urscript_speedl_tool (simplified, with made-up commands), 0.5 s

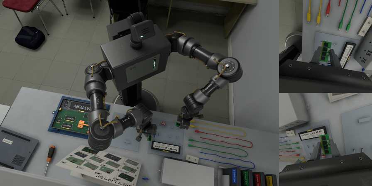R 66 1114 245, 23 95 -21, -94 27 19, 28. L 278 1138 320, -1 99 -10, -20 -10 -97, 28. Base. Camera 1239, 0 90 44, 100 0 0

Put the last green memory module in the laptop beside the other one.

right: speedl(in_tool([0.000, 0.000, 0.000, 0.00, 0.00, 0.00]), a=5)
right: rq_move(255)
left: speedl(in_tool([-0.007, -0.022, -0.021, -0.16, 0.11, 0.66]), a=5)
left: rq_move(255)
set_base([0.000, 0.000, 0.000])
